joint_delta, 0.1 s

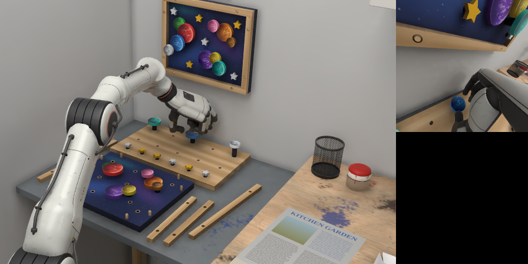R joints -20 46 54 -58 67 73, 874 176 67, 24 13 -96, 62 -78 5, 31, tips 22 30 158, 23 103 160, 9 61 105, -14 57 94, -30 55 85. Torso joints 340. Base. Camera -470 -688 886, 75 47 -46, 55 -84 3

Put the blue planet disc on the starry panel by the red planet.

R502515486501497501499t500500500i500500500m500500500r500500499l500500500 B500500500
